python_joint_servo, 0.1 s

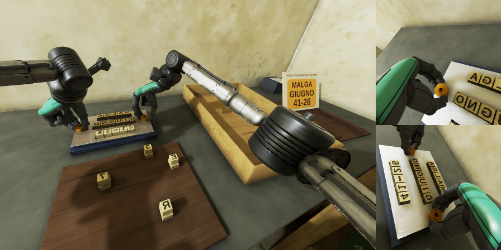R joints 108 9 -68 43 95 -71 -26, 722 11 42, -11 8 -99, 54 84 1, 22, tips 15 27 124, 24 64 126, 6 64 125, -10 40 64, -21 39 58. L joints 129 35 -105 88 67 -93 115, 679 203 44, 12 -7 -99, -47 -88 0, 22, tips 15 -28 124, 24 -66 125, 6 -65 125, -10 -40 63, -21 -39 57. Torso joints 79. Base. Head -13 14. Camera 259 -21 330, 79 -22 -58, -21 -97 8
right.servo_j([1.877, 0.165, -1.184, 0.746, 1.650, -1.233, -0.455])
right.gripper.move(0.022)
right.move_thumb(0.015, 0.027, 0.124)
right.move_index(0.024, 0.064, 0.126)
right.move_middle(0.006, 0.064, 0.125)
right.move_ring(-0.010, 0.040, 0.064)
right.move_little(-0.021, 0.039, 0.058)
left.servo_j([2.249, 0.609, -1.840, 1.533, 1.173, -1.629, 2.015])
left.gripper.move(0.022)
left.move_thumb(0.015, -0.028, 0.124)
left.move_index(0.024, -0.066, 0.125)
left.move_middle(0.006, -0.065, 0.125)
left.move_ring(-0.010, -0.040, 0.063)
left.move_little(-0.021, -0.039, 0.057)
torso.move(0.079)
base.move(0.000, 0.000, 0.000)
head.move(-0.230, 0.245)

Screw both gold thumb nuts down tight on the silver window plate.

right.servo_j([1.871, 0.234, -1.230, 0.893, 1.587, -1.162, -0.225])
right.gripper.move(0.007)
right.move_thumb(0.017, 0.053, 0.115)
right.move_index(0.021, 0.048, 0.121)
right.move_middle(0.005, 0.050, 0.120)
right.move_ring(-0.010, 0.040, 0.061)
right.move_little(-0.020, 0.039, 0.056)
left.servo_j([2.259, 0.660, -1.842, 1.587, 1.154, -1.552, 1.908])
left.gripper.move(0.007)
left.move_thumb(0.017, -0.047, 0.119)
left.move_index(0.022, -0.056, 0.123)
left.move_middle(0.006, -0.055, 0.122)
left.move_ring(-0.010, -0.040, 0.060)
left.move_little(-0.020, -0.039, 0.055)
head.move(-0.231, 0.245)
